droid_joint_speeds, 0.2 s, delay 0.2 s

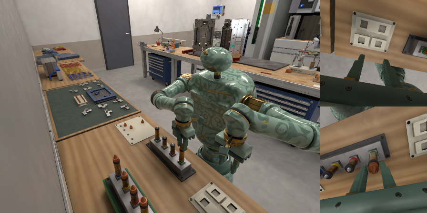R joints 98 -11 -71 75 134 -137 -39, 445 118 153, 0 1 -100, 8 100 1, 29. L joints 126 69 -94 114 153 -130 94, 424 339 209, 0 -1 -100, 1 -100 1, 40. Torso joints 263. Base. Camera 865 565 700, -49 -73 -48, -82 57 -2

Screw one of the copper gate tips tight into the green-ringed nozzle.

[0.03, -0.01, -0.03, -0.03, 0.02, 0.04, -1.96, 0.74, 0.00, 0.00, 0.00, 0.00, 0.01, 0.00, 0.00, 0.63, -0.001, 0.000, 0.000, 0.00]
